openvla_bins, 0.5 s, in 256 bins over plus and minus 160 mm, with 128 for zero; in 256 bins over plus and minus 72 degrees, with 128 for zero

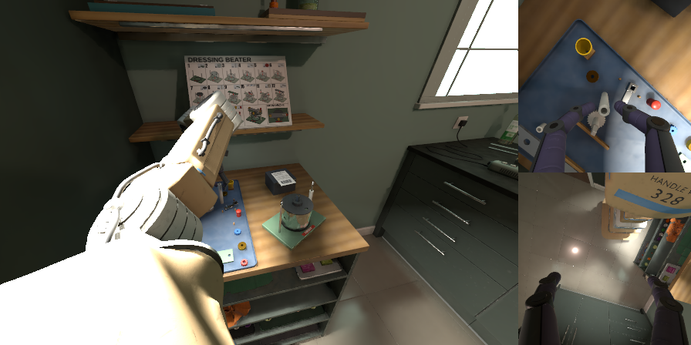R 308 199 -58, 0 86 52, -49 -45 75, 126, tips 0 -74 146, 0 74 147. L -169 56 807, 9 77 63, 84 28 -47, 28, tips 0 22 146, 0 -22 146. Base. Head 61 31. Camera 567, 0 -85 -52

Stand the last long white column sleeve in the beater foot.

128 128 128 128 128 128 255 128 128 128 128 128 128 128 128 128 128 128 128 17 128 123 128 128 133 128 128 128 128 128 128
